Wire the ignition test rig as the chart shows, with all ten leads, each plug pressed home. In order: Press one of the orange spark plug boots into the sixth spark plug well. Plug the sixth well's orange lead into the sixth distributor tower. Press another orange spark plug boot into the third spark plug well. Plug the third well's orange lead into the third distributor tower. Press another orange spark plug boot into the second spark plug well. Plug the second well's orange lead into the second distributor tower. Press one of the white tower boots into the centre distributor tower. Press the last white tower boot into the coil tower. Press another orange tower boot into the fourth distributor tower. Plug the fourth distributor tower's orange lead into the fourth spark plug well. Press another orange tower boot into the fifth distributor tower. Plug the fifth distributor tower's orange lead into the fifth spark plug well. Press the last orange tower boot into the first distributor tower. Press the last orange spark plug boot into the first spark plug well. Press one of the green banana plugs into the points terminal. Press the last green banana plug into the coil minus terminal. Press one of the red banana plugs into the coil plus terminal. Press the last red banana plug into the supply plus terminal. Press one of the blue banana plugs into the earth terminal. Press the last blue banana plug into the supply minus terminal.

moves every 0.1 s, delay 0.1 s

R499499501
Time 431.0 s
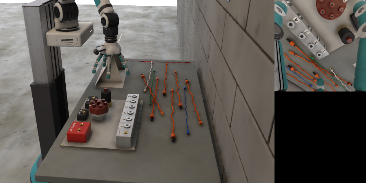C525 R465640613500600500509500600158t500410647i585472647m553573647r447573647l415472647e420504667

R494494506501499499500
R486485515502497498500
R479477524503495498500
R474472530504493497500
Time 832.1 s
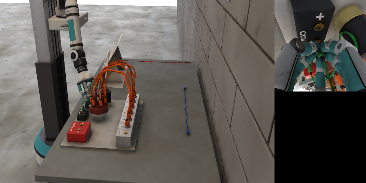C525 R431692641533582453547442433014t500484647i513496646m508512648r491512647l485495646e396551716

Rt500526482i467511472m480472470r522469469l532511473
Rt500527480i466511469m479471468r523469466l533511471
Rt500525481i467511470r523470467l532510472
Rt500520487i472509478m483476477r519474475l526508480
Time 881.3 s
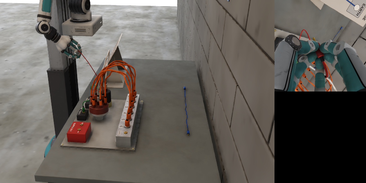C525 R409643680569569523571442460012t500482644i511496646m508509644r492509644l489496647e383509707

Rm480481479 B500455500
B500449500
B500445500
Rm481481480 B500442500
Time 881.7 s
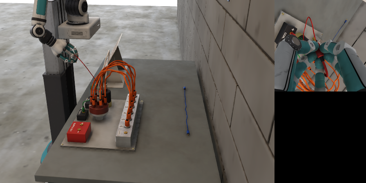C525 R407643661569569523571442460012t500482644i511496646m508509644r492509644l489496647e381509692

Rt500508496 B500441500
B500442500
Rm480481479 B500444500
B500448500
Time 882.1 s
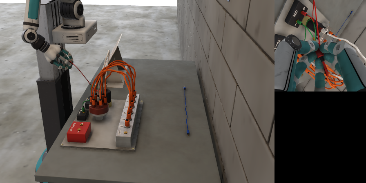C525 R405643635569568523571442459012t500482644i511496646m508509644r492509644l489496647e379509667

B500453500
Rm480481480 B500460500
B500468500
B500476500
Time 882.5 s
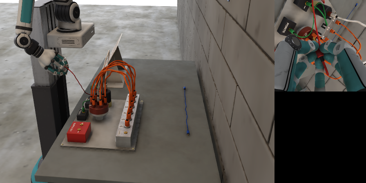C525 R403643616569568523571442459012t500482644i511496646m508509644r492509644l489496647e378509647

B500486500
hold
hold
hold
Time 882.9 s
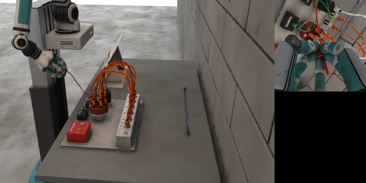C525 R403643611569568523571442460012t500482644i511496646m508509644r492509644l489496647e377509640

hold
hold
hold
hold
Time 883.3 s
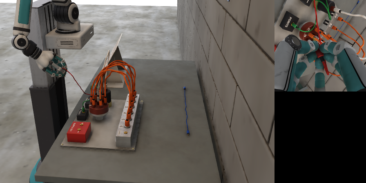C525 R403643611569568523571442459012t500482644i511496646m508509644r492509644l489496647e377509640

R501499501
hold
hold
R504492487498496499500r520482481
R508485473496492499500
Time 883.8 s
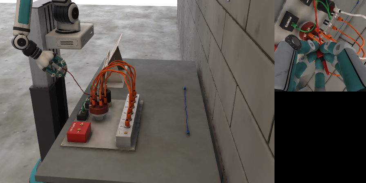C525 R403643611569568523571442460012t500482644i511496646m508509644r492509644l489496647e378509640

R513480462494488498500
R517479457493485497500
R522483454492484496500t500507496
R525488455492484496500
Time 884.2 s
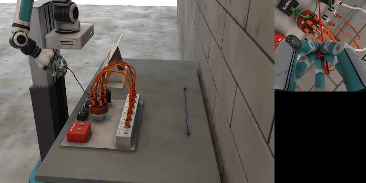C525 R408635597567569529575438477012t500482644i511496646m508509644r492509644l489496647e382510637

R529497457492484497500
R530507460491484497500
R525524467491484496500
R518538474492484496500
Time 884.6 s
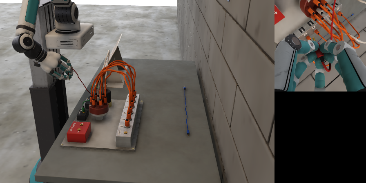C525 R421635576561570538573433507012t500482644i511496646m508509644r492509644l489496647e390522622

R512547481492484497500
R508550486491484497500
R507551490491484497500t500507497
R506551492491484497500
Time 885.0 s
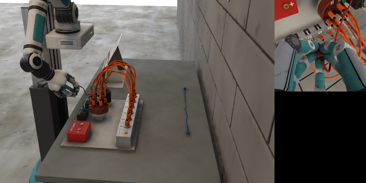C525 R425653568555571544566431529012t500482644i511496646m508509644r492509644l489496647e393535612

R508550497492485497500i474512478m480481479
R509546501493487497500
R509536505495493499500
R507525507r520482480
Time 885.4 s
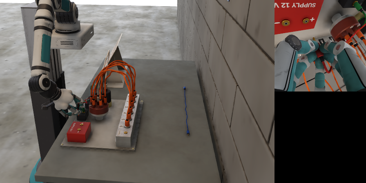C525 R428675566548574548553432551012t500482645i511496646m508509644r492509644l489496647e397552604

R504513506499500500500
hold
Rr519483481
hold
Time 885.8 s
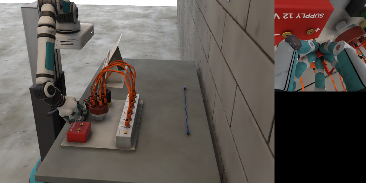C525 R430682568547574547552433553012t500482645i511496646m508509644r492509643l489496647e399556603

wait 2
Rr519483482
R499498501
hold
Rl528514475
hold
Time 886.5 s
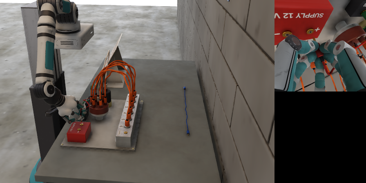C525 R430682568547575547552433553012t500482645i511496646m508509644r492509643l489496646e399556603

hold
R500503501499499500500
R500506501497498500500
R500506501i474513479
R500504501
R500504501
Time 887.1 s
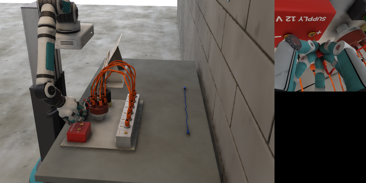C525 R430684568546576546551435556012t500482645i511496646m508509644r492509643l489497646e399556602

R500504501
R500504501
R501503501
R501504502
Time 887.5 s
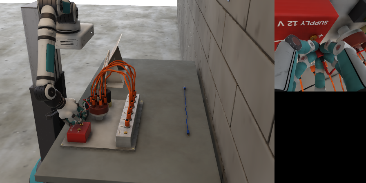C525 R430686568546576546551435556012t500482645i511496646m508509644r492509643l489497646e399558602

R500506502
R500507502l528513476
R501508502
R501508502t500506497m479481479
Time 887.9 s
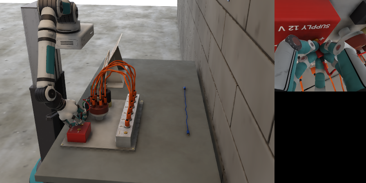C525 R430688568546576546551435556012t500482644i511497646m508509644r492510643l489497646e399560601

R501509502
R501509502
hold
Rt500504498
